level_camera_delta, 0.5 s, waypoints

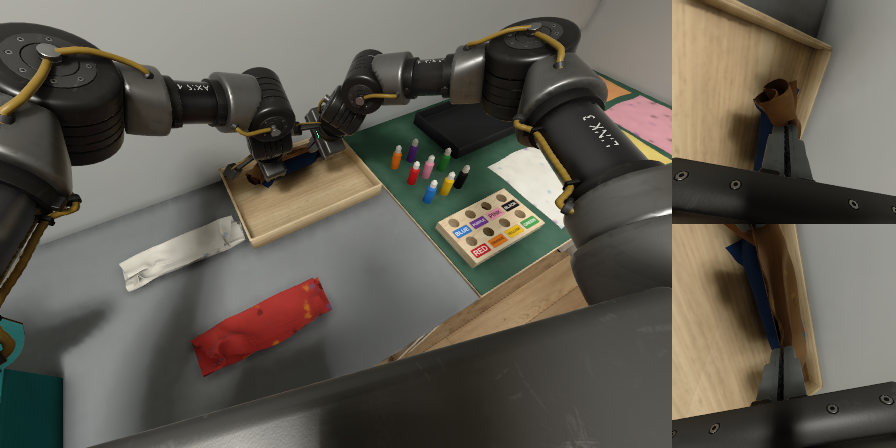R -62 494 596, -38 80 46, -40 -59 70, 2. L -181 493 529, -28 81 52, -41 -59 70, 3. Base. Head -14 55. Camera 590, 0 82 57, 100 0 0

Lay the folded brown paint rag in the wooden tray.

R518530470492500496501 L517531470491500496501 B500500500
